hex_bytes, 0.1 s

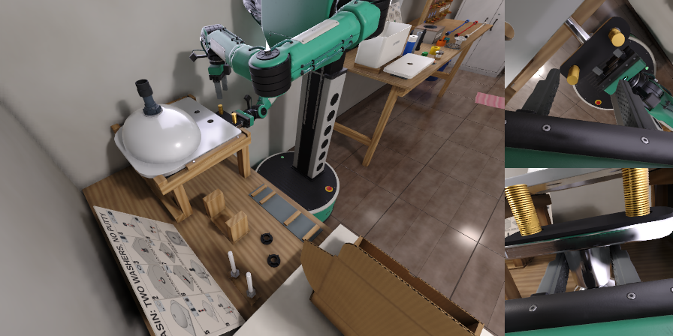R -144 624 922, -70 -12 -71, -71 1 70, 44. L -146 455 919, 0 100 0, 21 0 98, 66. Base. Camera 751, -3 70 71, 100 5 0

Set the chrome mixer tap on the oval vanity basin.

7E38188FA800800800C638D972B7E97F9801658671800800800
